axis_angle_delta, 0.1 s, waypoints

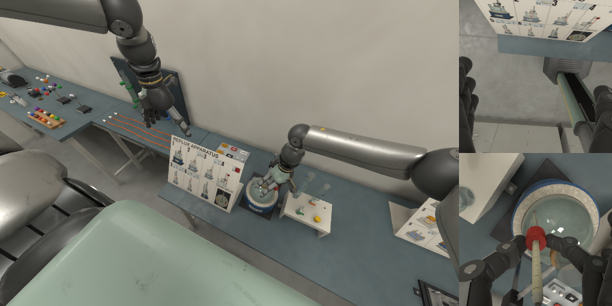R 516 -15 192, -3 0 -100, -68 73 2, 15, tips 0 -17 144, 23 82 144, 0 16 145, -23 83 143. L 398 394 488, 0 0 -100, 0 -100 0, 126, tips 0 76 145, 23 -74 147, 0 -74 147, -23 -74 147. Base. Camera 125 36 832, 57 27 -77, 43 -90 0

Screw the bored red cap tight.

right position: 0.0 -0.1 0.0; rotation: -0.09 -0.03 -1.00 5.6; gripper: 0.4; thumb: 0.0 -0.1 0.0; index: 0.0 0.1 -0.1; middle: 0.0 0.0 0.0; ring: 0.0 0.1 0.0
left position: 0.0 -0.1 0.0; rotation: 1.00 -0.03 0.07 0.1
base: 0.0 -0.1 0.0
